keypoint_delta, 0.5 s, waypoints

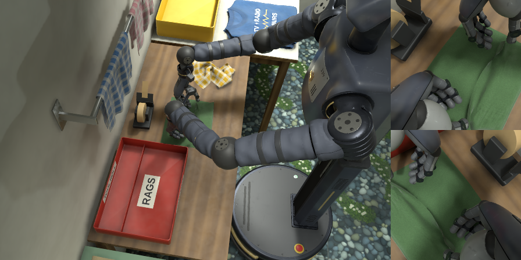R 31 1273 966, 58 81 -10, -79 54 -29, 27, tips 15 26 124, 21 68 125, 4 68 125, -12 68 122, -28 70 109. L 16 1271 817, 58 81 -10, 65 -53 -54, 25, tips 15 -27 124, 21 -67 125, 4 -67 126, -12 -68 121, -27 -69 110. Base. Camera 2099, 3 84 54, 100 -3 0

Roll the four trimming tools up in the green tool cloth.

R530449495455540510429524507t500496500i500505500m500504500r500504500l500505500 L522452489454538507436522514t500503500i500498500m500498500r500499500l500498500
